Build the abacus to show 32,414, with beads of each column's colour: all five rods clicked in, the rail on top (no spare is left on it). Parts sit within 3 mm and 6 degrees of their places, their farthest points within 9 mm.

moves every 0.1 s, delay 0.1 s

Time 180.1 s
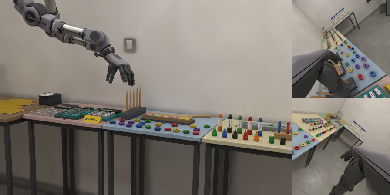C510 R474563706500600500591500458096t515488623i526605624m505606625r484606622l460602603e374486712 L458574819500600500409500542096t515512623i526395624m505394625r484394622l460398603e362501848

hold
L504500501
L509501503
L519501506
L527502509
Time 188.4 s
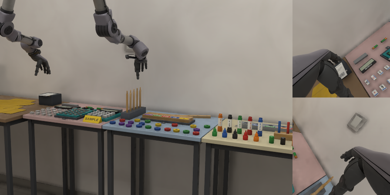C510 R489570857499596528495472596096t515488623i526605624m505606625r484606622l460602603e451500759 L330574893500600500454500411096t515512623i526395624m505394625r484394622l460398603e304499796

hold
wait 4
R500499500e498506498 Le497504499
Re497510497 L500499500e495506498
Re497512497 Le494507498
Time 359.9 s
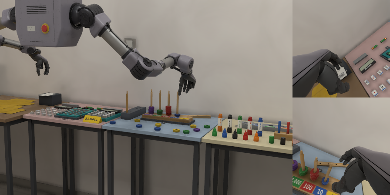C510 R552586808481597518542492590059t515511625i524587625m505585625r489540566l473537560e498547716 L331574893500600500453500412048t515485624i523422625m505422625r489460566l473462559e262508813

R459491509505482496500t500510500i499490500m500489500
R453496511505481495500t500509500i499489500m500489500
R451499512505481495500t500508500i499489500m500495500
R452500511505482495500t500503500i499495500m500495500
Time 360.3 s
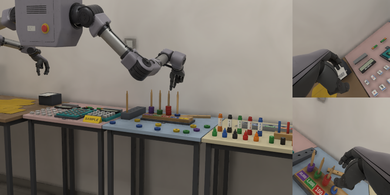C510 R534583812484597519516483597034t515523625i523574626m505571625r489540566l473537560e494549712 L330574893500600500453500412048t515485624i523422625m505422625r489460566l473462559e262508813

R452500511505482495500t500503500i500495500m500496500
R451500511505482495500t500502499i500498499m500497499
R452501511504483495500t501509498i500494499m500496499r500500498l500500498
R451500511504482495500t500501500i500499500m500499500r500500501l500501500
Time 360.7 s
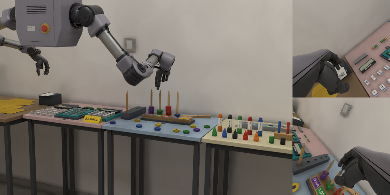C510 R514583817486597522489476596025t515528624i522568625m505567625r489540566l473537560e486556714 L330574893500600500453500411048t515485624i523422625m505422625r489460566l473462559e262508813

R451500511504482495500t500504499i500497500m500498500r500500499l500500499
R448501512504484496500t499496501i500501501m500501501r500500501l500500501
R447502512504487497500
R449504512502491498500i500501500
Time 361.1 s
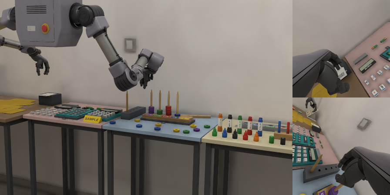C510 R493583822488596525465472589021t515530624i522566625m505566625r489540565l473538559e471565721 L331574893500600500453500411048t515485624i523422625m505422625r489460566l473462559e262508813

R453505511
R465504508500499500500
R476503505
R491502502
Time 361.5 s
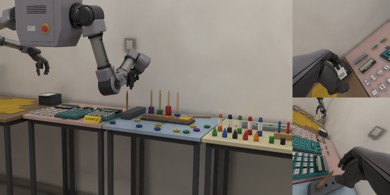C510 R475585826488596526459472587024t515528624i522566625m505566626r489540566l473538559e453571729 L330574893500600500453500411048t515485624i523422625m505422625r489460566l473462559e262508813

R498500501
hold
hold
R500500500
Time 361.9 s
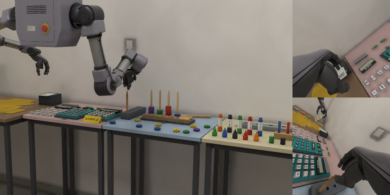C510 R474585826488596526459472587024t515528624i522566625m505566626r489540566l473538559e452571730 L330574893500600500453500411048t515485624i523422625m505422625r489460566l473462559e262508813

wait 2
R500507502t500501500i500499500m500499500
R500516503
R500528503
R500537501t500502500i500499500m500498500
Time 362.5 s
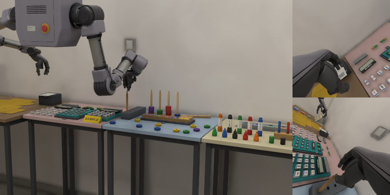C510 R474588827488596526459472587022t515528624i522566625m505566626r489540566l473538559e451571730 L330574893500600500453500411048t515485624i523422625m505422625r489460566l473462559e262508813

R499542500t500505500i500496500m500495500
R499542499i500495500m500494500
R500531500t500505500i500495500m500494500
R501521500t500505500i500495500m500494500
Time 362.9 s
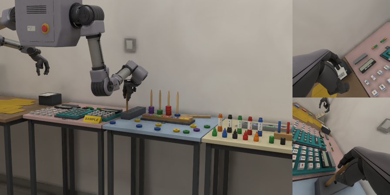C510 R474606827487596525459472587013t515533624i522562625m505560626r489540566l473538559e448572728 L330574893500600500453500411048t515485624i523422625m505422625r489460566l473462559e262508813

R501510500i500495500m500494500
Rt500505500i500495500m500494500
Rt500502499i500499499m500499499
R500501500500499500500t501507498i500498499m500498498r500500499l500500499
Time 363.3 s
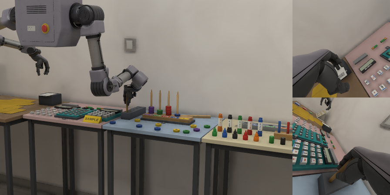C510 R474610827488596526459472587006t515535625i521558626m505555626r489540566l473538559e448572728 L330574893500600500453500412048t515485624i523422625m505422625r489460566l473462559e262508813

Rt501511496i500496498m500496497r500500497l500500497
Rt501512496i500494498m500495497
R499499500i499493498m500494498r500500497
R499493500r500500497l500500498
